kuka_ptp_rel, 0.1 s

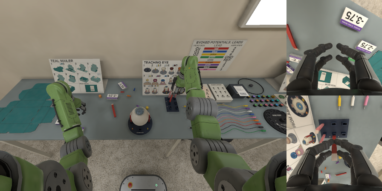R joints 7 40 39 20 145 123 -49, 668 -235 161, 1 12 -99, -100 -1 -1, 0, tips 19 -7 146, 18 7 146, -18 14 146, -18 -14 146. L joints 29 12 31 74 125 143 27, 521 430 126, 12 4 -99, -35 94 0, 9, tips 18 12 147, 18 -13 147, -18 -13 147, -18 12 147. Torso joints 805. Base. Head 0 50. Camera 113 0 787, 64 0 -77, 0 -100 0

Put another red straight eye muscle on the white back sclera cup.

R: PTP_REL {A1 -0.73, A2 -5.00, A3 6.64, A4 1.47, A5 -2.93, A6 4.54, A7 1.56}
L: GRIP(9.4)
